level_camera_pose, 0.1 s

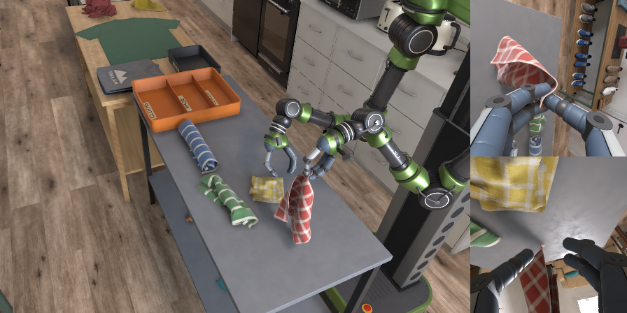R 227 956 1028, 26 79 -56, 95 -13 27, 37, tips 0 -28 146, 12 26 147, -12 26 147. L 260 777 832, -51 81 -30, -75 -59 -31, 0, tips 0 1 140, 12 -6 144, -12 -5 144. Base. Camera 1083, 4 65 76, 100 -5 0
R557739507526579444595487527037t500500500i500500500m500500500 L565694458449581470425441469000t500500500i500500500m500500500 B500500500

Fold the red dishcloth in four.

Ri500499500m500499500 Lt500482489i500518490m500517491
